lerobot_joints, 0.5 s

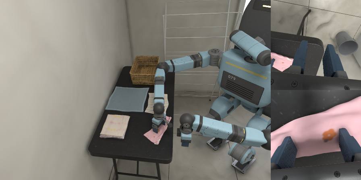R joints 85 30 -96 78 -93 81 -56, 698 -197 754, 0 0 -100, 97 26 0, 80. L joints 81 12 -73 66 76 -101 6, 720 55 862, 0 0 -100, 71 70 0, 32. Torso joints 108. Camera 1287 515 1783, -41 -69 -60, -82 57 -9
{"right_j1.pos": 85.0, "right_j2.pos": 30.2, "right_j3.pos": -95.6, "right_j4.pos": 78.2, "right_j5.pos": -92.7, "right_j6.pos": 81.2, "right_j7.pos": -56.5, "right_grip.pos": 85, "left_j1.pos": 81.3, "left_j2.pos": 11.8, "left_j3.pos": -72.7, "left_j4.pos": 66.2, "left_j5.pos": 75.8, "left_j6.pos": -100.7, "left_j7.pos": 6.4, "left_grip.pos": 34, "t1.pos": 107.5}

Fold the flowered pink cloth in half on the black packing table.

{"right_j1.pos": 85.0, "right_j2.pos": 28.3, "right_j3.pos": -95.6, "right_j4.pos": 77.2, "right_j5.pos": -92.7, "right_j6.pos": 81.3, "right_j7.pos": -65.6, "right_grip.pos": 85, "left_j1.pos": 81.3, "left_j2.pos": 11.9, "left_j3.pos": -72.6, "left_j4.pos": 66.2, "left_j5.pos": 75.8, "left_j6.pos": -100.7, "left_j7.pos": 6.3, "left_grip.pos": 34, "t1.pos": 107.4}
